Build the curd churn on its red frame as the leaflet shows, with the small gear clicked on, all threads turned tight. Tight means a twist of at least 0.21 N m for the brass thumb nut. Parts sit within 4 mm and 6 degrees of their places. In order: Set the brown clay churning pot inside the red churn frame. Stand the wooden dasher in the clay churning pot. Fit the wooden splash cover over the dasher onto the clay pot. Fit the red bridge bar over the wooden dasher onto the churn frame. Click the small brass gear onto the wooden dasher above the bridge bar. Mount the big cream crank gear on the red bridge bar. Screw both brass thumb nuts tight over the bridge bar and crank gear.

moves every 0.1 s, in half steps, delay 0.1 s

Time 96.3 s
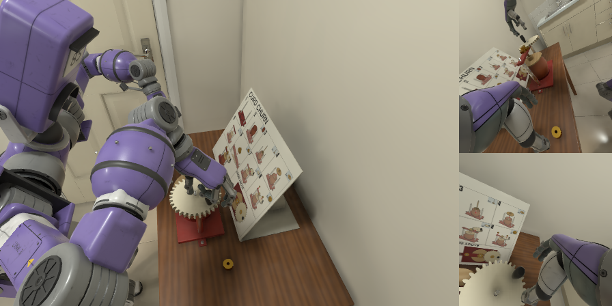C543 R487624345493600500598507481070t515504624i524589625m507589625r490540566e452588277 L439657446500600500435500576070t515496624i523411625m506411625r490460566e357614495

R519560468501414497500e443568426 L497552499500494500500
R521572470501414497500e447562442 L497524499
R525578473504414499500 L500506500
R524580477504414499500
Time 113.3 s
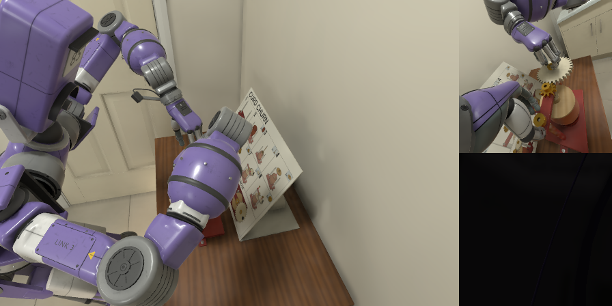C543 R477631359507600498406507535033t515523624i524570625m506571626r490540566e467604294 L468634401499600500418499557033t515478625i524429625m506429626r490460566e409577478

R502508499497402499500e503432552 L500508500501400497500e569522466
R500512500497392499500e495422553 L500512500499392498500e591534446
R502516499500396500500e488426546 L500514500500394500500e593528433
R501510497500432500500e491454529 L499512498502430499500
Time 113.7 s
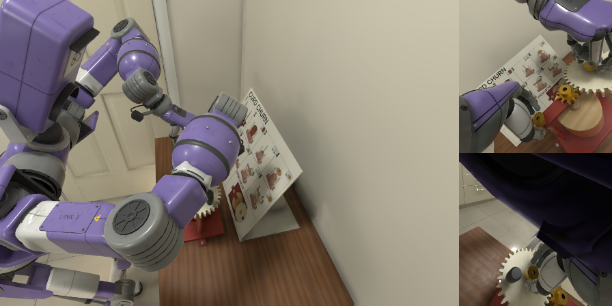C543 R478633359507600503407507464033t515523624i524570625m506571626r490540566e467591305 L468636402500600499401499488033t515478625i524429625m506429626r490460566e422582472

Re495482510 L499506498
R500500500500496500500
hold
L500500500
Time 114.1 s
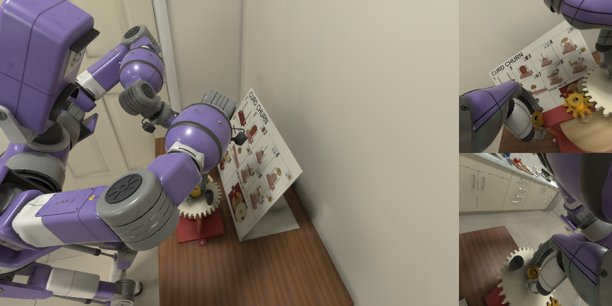C543 R478635359505600504422507438033t515523624i524570625m506571626r490540566e466585309 L468637402500600500409500459033t515478625i524429625m506429626r490460566e429583465

Rt500503500i500498500m500497500 Lt500496500i500503500m500504500
R500500500500502500500t500508500i500492500m500494500 L499500498500502500500t500491500i500508500m500506500
R500500500500506500500i500490500 L499500498500504500500t500494500i500505500m500506500
R500502500500510500500t500505500i500495500m500494500 L500500500500510500500t500495500i500505500m500506500
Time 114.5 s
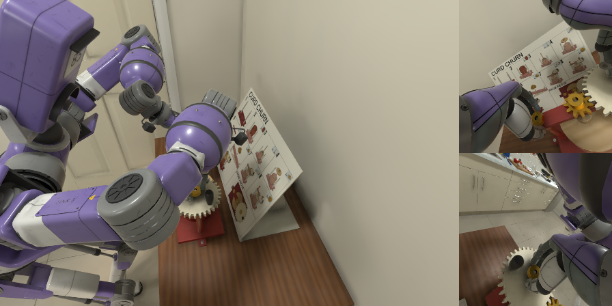C543 R478635359505600504422507438027t515526624i524568625m506568626r490540566e466585309 L468637401500600500409500459026t515474625i524433625m506432626r490460566e429583465

R500502500500518500500t500499500i499500500m500497500 L500500500500518500500t501494498i500503499m500503498
R500502500500532500500t501514496i499494498m500494497r500500499 L500500500500532500500t502480494i499509497m500508496r500500498
R500502500500550500500t503528490i498487496m499488494r500500497e495500480 L502500499500550500500t502473490i498513496m499511495r500500497
R500500500500578500500t505537483i497482493m499483491 L502500499498578501500m499511495r500500497
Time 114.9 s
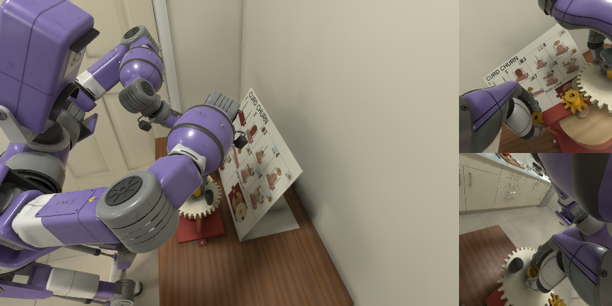C543 R478635359506600503414507450022t515527625i524564625m506565626r490540566e466586308 L468637401500600500404500472020t516472624i524436625m506436625r490460566e427585468

R498500501500602500500t505536484m499483492r500500497e483496449 L502500499498602501500t502473490i498513496m499512495r500500497e443550570
R498500501500606500500i497482493r500500497 L503500501500608500500t503469488i498515495m500513495r500500497
R498500501502606499500e481526426 L503498501500606500500t504465484i497517493m500515493r500500497
R501500502502602499500m500484493r500500497e481540424 L502500499498602501500i497518493r500500497
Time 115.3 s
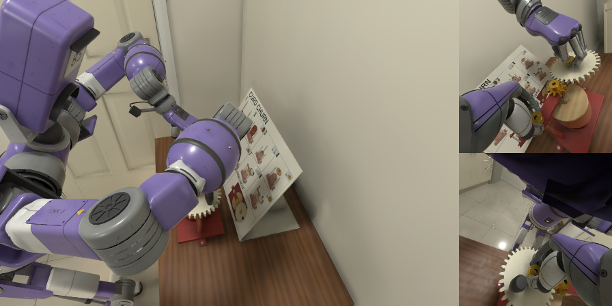C543 R478635359507600498401507515019t515530624i523562625m506564625r490540562e463585298 L468638401499600501408499538019t515471624i524437625m505437625r490460562e418594481

R500500500500602500500e472534425 L502500499498604501500r500499497e507552508
R501500502500602500500r500501497 L502498499498604501500t503465484r500499497
R501500502500612500500e454512427 L502500499498612501500
R500500500502616499500t504534485i497483494r500501498 L501500497498616501500
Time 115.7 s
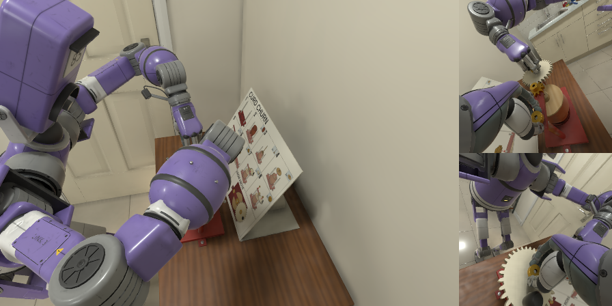C543 R478635359504600494438508578018t515530624i524562625m506564625r490541559e457592282 L469638401500600501458499591018t516470624i525437625m506437625r490459558e418604483

R502500499502612499500 L501498497498614501500t503467486i497517494r500499499
R503500501500608500500t504533486i497484494m499485493r500501498 L501498497499610503500
R502500499500606500500 L501500497501608502500e566496427
R502500499500602500500t504532487m499485494r500501499e488496489 L499498498501602502500t502469487m500514494r500498499
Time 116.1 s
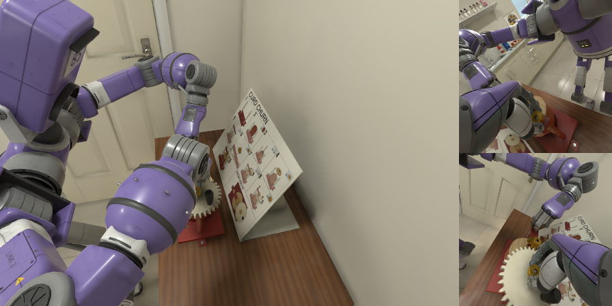C543 R477635359498600492525508596018t515530624i525562625m506564625r490542556e446589270 L469638401500600499548501588018t516470624i525437625m506437625r490458556e435609468

R502500499500602500500t504531487e515518506 L499498498502602499500e555486424
R502502499500606500500e533522523 L499500496502608499500t502470487i496516494m500513494e546462425
R502500499499608498500 L499500498502610499500t503471488
R502500499499614498500e547482564 L499498498503614501500i496515494e514394423
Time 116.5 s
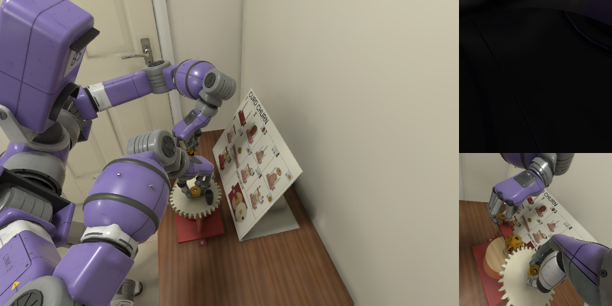C543 R477635359494600495578508562018t515530624i524563625m505564625r490543556e449592272 L469638401501600499591500540018t515470624i525437625m507436625r490456555e443606457

R502500499501582497500 L499498498503582501500t503470488i497516494e498396444
R502500499502540499500 L500498500503538501500t503468487i497517494m499514494
Lt503471489i498516495m499513495
Lt503469487i498517494m499514494
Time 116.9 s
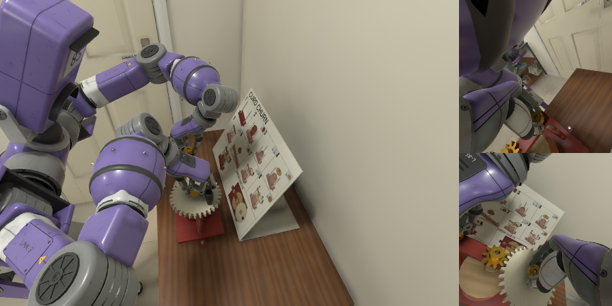C543 R478635359494600500600506508018t516529624i524562625m505563625r490543556e456589282 L469638401499600499599500483019t515470624i523436625m506437625r490456555e444590446

Rt503531487m500487494 Lt502477492i498513496m500510496
hold
R502500499500498500500t501521494i498490497m500491497 L498498501500498500500t501485496i498508498m500507498
R502500499500494500500t500505499i499498499m500498499 L500498500500494500500t500496499i500502499m500502499
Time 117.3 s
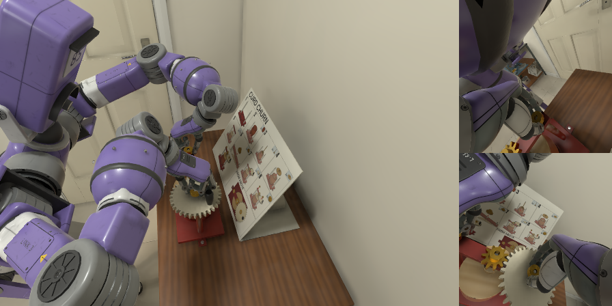C543 R478635359494600500600506507018t516529624i524562625m505563625r490543556e456589282 L469638401500600500599500483019t515471624i524436625m506437625r490456555e444590446

R500498500499484503500t500499500i500501500m500501500 L499498498500484500500t500500499i501499500m500499500
R500494500499460503500i500502500m500502500 L499494498500462500500t500500499i501498500m500499500
R500488500501434502500t499499500i500501500m500502500 L500488500500436500500t501501500i500498500m500498500e480488534
R497486499501408502500t500498500i500502500m500502500 L500484500500408500500t501501500i500498500m500497500e467484553
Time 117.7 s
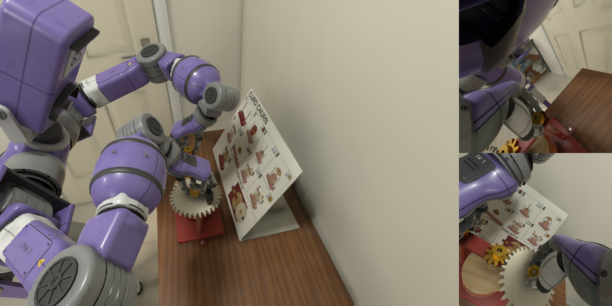C543 R478635359493600498597507522023t516527625i524564625m505565625r490543556e455590279 L469637401500600500600500498023t515473624i525435625m506435625r490456555e443590448

R496486499500390500500t499494499i500506500m500506500r500499502 L500484500500390500500t501506500i499494500m500494500r500501502e455488572
R498492501502386499500t499495500i500506500r500499505 L501492502500386500500i499496500m500496500r500503506e452512584
R501496502503388501500t499497500m501503500r500499506 L501496502500388500500t500503500r500503506e445524588
R500498500501384502500t499500500i499501500r500499506 L501500502498384501500r500502506
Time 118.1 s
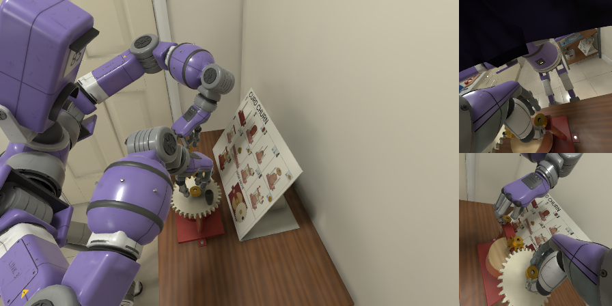C543 R477632359496600493558508581033t516522624i524570625m505570625r490542558e450597271 L469634401500600501576499565033t515477624i524429626m506430625r490458558e435589461

R498498501501384502500t500501500r500499505 L501500502497386499500r500501505
R498500501501384502500r500499504 L499500503499384498500r500500504
R500500500501386502500e547514558 L498498501499386498500
R500502500501392502500 L500498500497392499500
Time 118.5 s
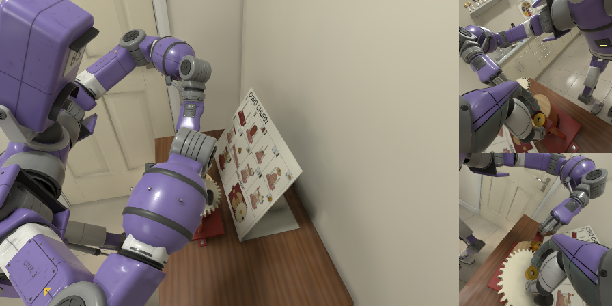C543 R477632359503600493467508594034t515522624i523571625m506571625r490540565e458603279 L469635401500600501491499600033t515478624i524429625m506430625r490460565e417586478

R499500498500400500500 L500498500497400499500
R499500498500408500500e536500564 L498500501499410498500e460448494
R500500500498416501500 L498500501499418498500e480468492
R500502500497418499500e525490561 L498500501500418500500e503490490
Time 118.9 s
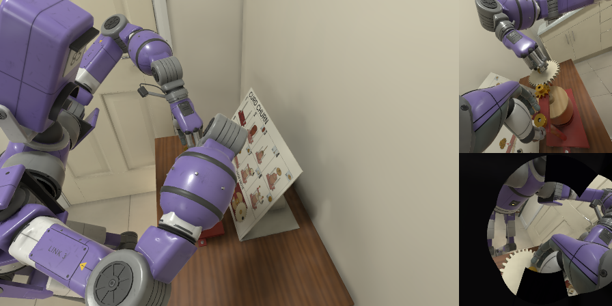C543 R477632359506600498413506550033t515523624i523571625m506571625r490540566e466604292 L469634401499600500428499570033t515478624i524429625m506430625r490460566e408577479

R500504500497412499500e517468556 L500504500500412500500e531506485
R502506499497406499500e507442552 L500508500502406499500e557518474
R502510499498398501500e499428553 L500510500501396497500e581526458
R502516499500390500500e492422551 L500514500502390499500e599536437
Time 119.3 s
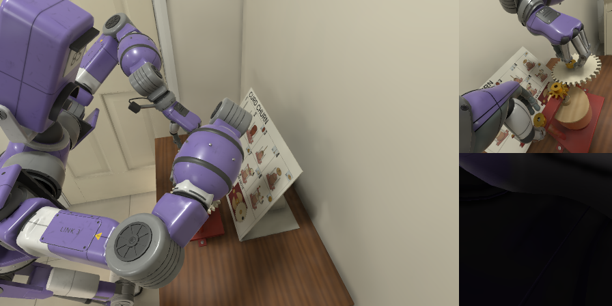C543 R478632359507600501400507494033t515523624i523571625m506571625r490540566e468598301 L468635401499600500402499520033t515478624i524429625m506430625r490460566e414579476

R502514499500406500500e488434540 L501514497502406499500e583520434
R499506498498452501500e492466520 L499508498502450499500e541504459
hold
hold
